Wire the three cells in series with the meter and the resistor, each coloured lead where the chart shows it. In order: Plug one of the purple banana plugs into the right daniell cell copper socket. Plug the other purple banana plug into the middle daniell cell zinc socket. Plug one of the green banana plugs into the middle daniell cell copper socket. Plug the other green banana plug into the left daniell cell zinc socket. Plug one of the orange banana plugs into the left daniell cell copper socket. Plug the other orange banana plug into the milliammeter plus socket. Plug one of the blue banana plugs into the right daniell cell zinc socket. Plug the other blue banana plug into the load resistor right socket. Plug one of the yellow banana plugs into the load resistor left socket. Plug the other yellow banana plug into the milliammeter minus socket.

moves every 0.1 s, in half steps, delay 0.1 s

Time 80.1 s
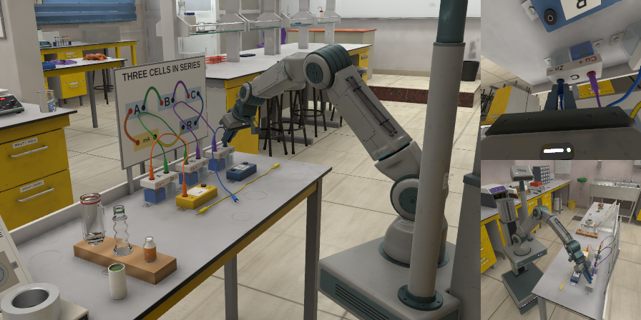C517 R486609653460580545425500434010e554534556

hold
hold
R500498500
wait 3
R501498498500500500511
hold
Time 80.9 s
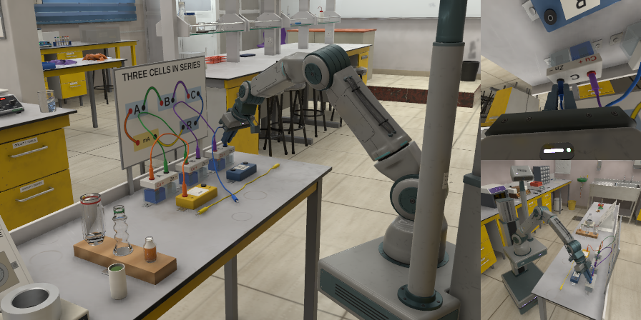C517 R486609653461580545425500434015e554534556

R501496498
hold
hold
hold
R504494495499500502500
R509478489498500504500
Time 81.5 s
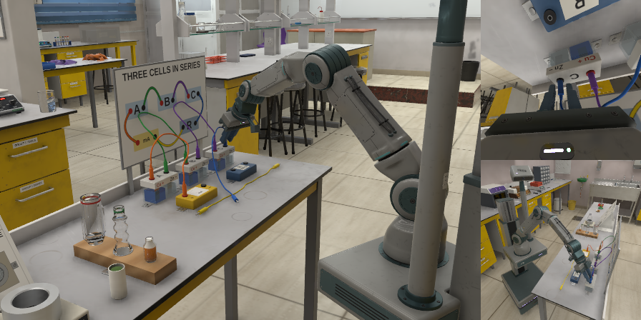C517 R486608652460580545425500434021e554533555

R515460474492498510500
R514452450478496521500
R509454430462494530500
R502466416448492533500
R494480409437490528500
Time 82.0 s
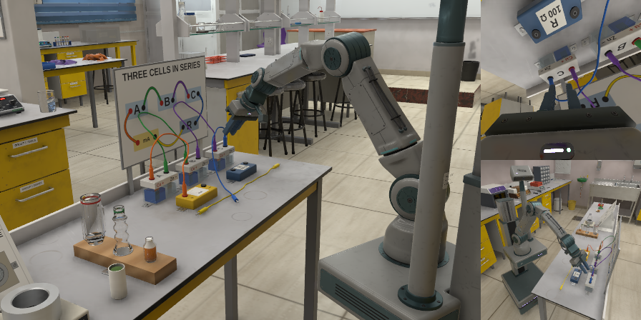C517 R488598638444579524430470435021e568525555

R492490408430488519500
R494496409428488507500
R496504410427488494500
R500512409430488482500
R503522413433486468500
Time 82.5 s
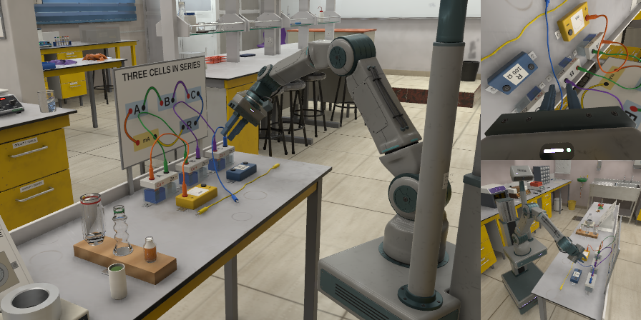C517 R487597615442575470435434461021e568529562

R505528414439486458500
R506536416447486450500
R509542419456484443500e433558516
R511548425468484437500
R512550429477484434500
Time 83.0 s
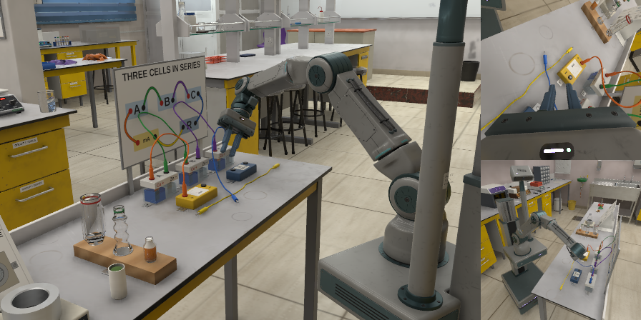C517 R489606594482571432413456477021e554542568

R512550440488486439500
R511550453496486446500
R511550463501488460500
R509546478503492471500
R507532488502496484500
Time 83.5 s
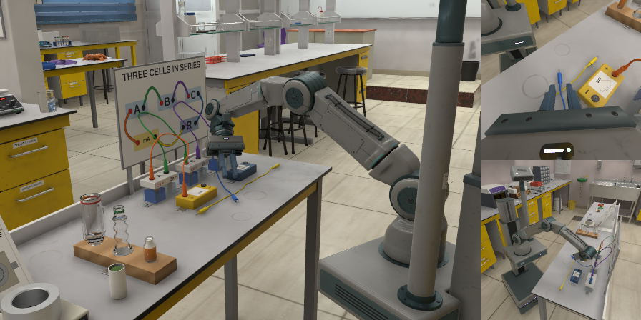C517 R492619582520568429405495469021e541553565

R502522494501498492500
R503512499502498496500
R500506500
R500502500
hold
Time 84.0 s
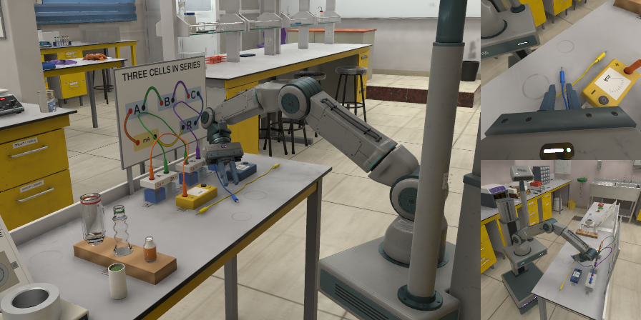C517 R492622582524568430405500467021e539555565

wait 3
R504508480500502500500
R509516463
R511520453
R510524459
R507524473
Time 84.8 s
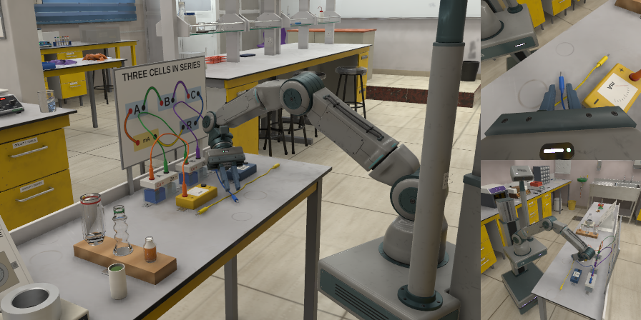C517 R494626574523568430405500468021e540550561

R503520486
R502514496500502500500
hold
hold
R502502501500500500479
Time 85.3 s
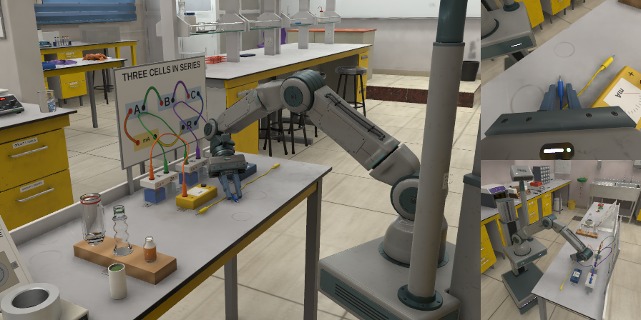C517 R494629571523568430405500469021e540550560

hold
hold
hold
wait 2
R498482504498502506500
R499458508497504514500
